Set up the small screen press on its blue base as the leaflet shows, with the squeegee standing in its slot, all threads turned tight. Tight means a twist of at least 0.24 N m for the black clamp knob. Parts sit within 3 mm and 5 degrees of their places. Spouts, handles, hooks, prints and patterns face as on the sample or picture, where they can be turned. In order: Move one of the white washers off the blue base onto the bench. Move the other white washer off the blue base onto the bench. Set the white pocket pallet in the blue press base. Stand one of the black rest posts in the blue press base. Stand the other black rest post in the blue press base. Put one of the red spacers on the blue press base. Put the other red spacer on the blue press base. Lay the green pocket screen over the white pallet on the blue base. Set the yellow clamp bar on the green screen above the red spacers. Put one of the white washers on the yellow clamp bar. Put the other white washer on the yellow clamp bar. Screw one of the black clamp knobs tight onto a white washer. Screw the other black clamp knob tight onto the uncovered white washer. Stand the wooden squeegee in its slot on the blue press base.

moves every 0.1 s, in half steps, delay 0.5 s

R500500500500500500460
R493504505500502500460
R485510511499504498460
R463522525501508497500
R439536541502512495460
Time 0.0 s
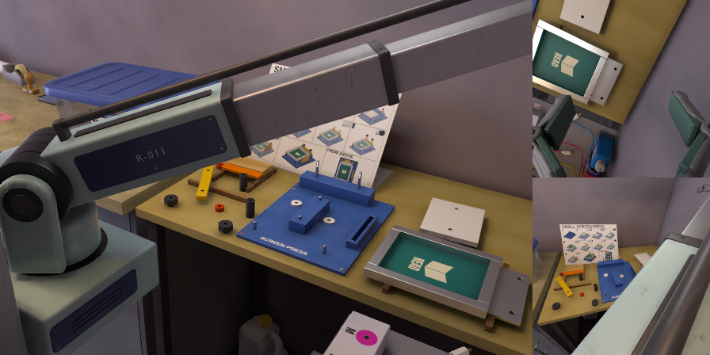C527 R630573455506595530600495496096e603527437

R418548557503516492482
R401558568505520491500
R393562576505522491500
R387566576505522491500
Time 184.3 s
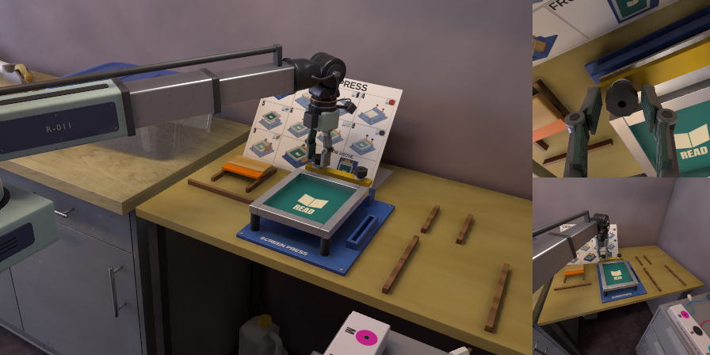C527 R535637551500600500560500420043e513582540

R500500500500360500500
R500500500502356499500
R500500500502356499500
R500500500502356499500
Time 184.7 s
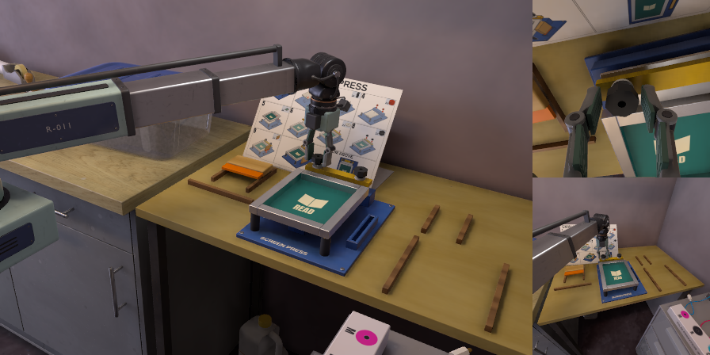C527 R535637551500600500585500447043e513582540

R500500500500356500500
R500500500500356500500
R500500500500356500500
R500500500500356500500
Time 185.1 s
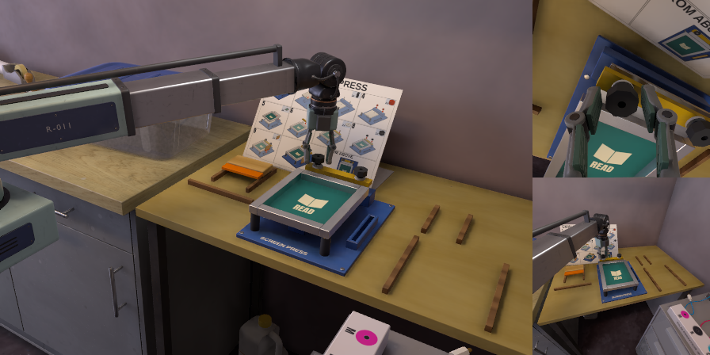C527 R535637551500600500599500511043e513582540

R500500500500356500500
R500500500500356500500
R500500500500356500500
R500500500502356499500
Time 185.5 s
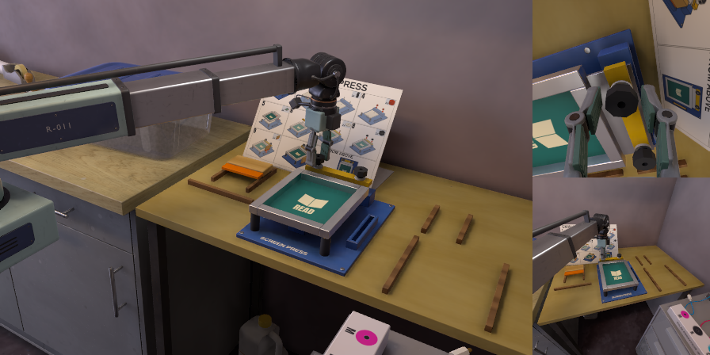C527 R535637551500600500556500583043e513582540

R500500500502354499500
R500500500502354499500
R500500500500356500500
R500500500500356500500
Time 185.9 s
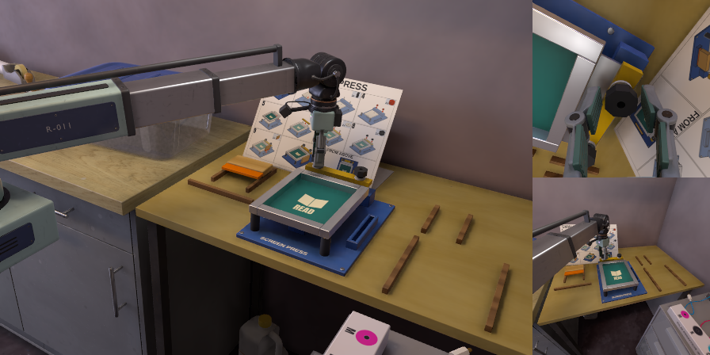C527 R535637551500600500481500598043e513582540

R500500500500356500500
R500500500500356500500
R500500500500356500500
R500500500502356499500
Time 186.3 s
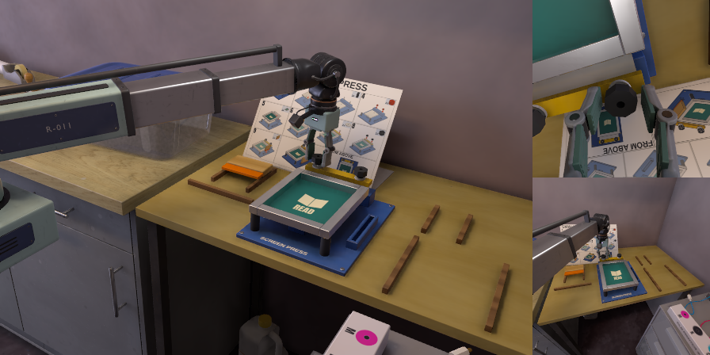C527 R535637551500600501417499556043e513582539

R500500500502356499500
R500500500502356499500
R500500500500358500500
R500500500500374500500
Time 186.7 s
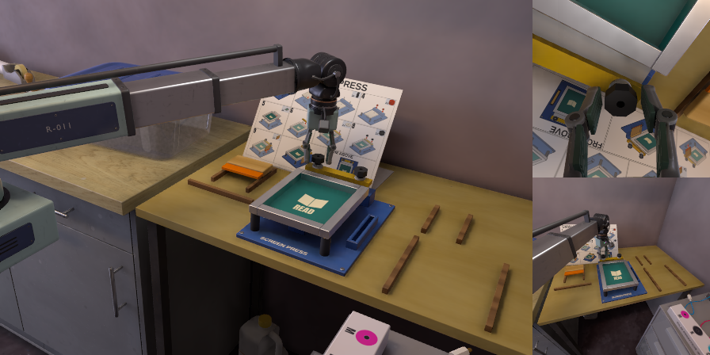C527 R535637551499600500400499492043e513582540

R500500500500398500500
R500500500500434500500
R500500500500464500500
hold
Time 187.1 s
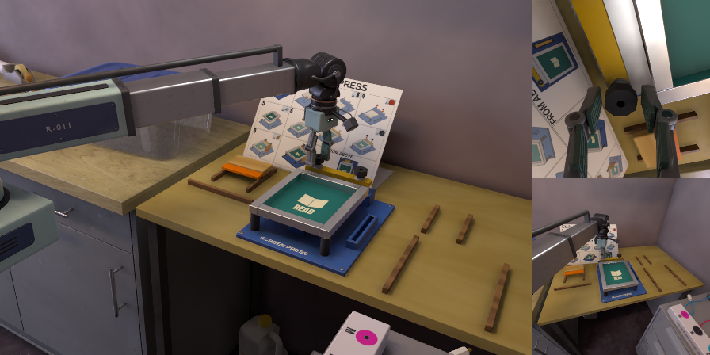C527 R535637551499600500435500424043e513582540

R500502500500496500460
R500500500502498499460
R500500500502500499460
R500500500
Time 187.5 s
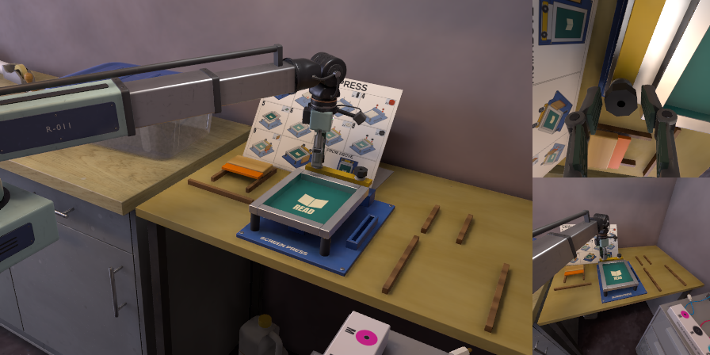C527 R535637551499600500484500401043e513582540

R500500500500500500469
hold
R500500500500504500500
R500500500500524500500
